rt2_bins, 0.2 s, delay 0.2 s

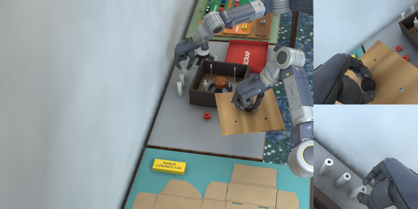R 695 -181 70, 5 0 -100, 100 3 5, 8, tips 15 32 124, 15 65 125, 6 45 63, -10 43 56, -22 42 51. L 430 164 191, 0 0 -100, -100 0 0, 24, tips 15 -26 124, 24 -65 125, 6 -66 125, -11 -43 56, -22 -42 51. Base. Camera 424 1342 1288, 19 -71 -67, -98 -17 -10

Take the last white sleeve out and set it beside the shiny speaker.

0 107 152 139 128 128 118 215 128 128 128 128 128 128 128 128 131 128 127 131 129 128 130 128 128 128 128 128 128 230 128 128 128 128 128 128 128 128 128 128 128 128 128 128 128 128 128 128
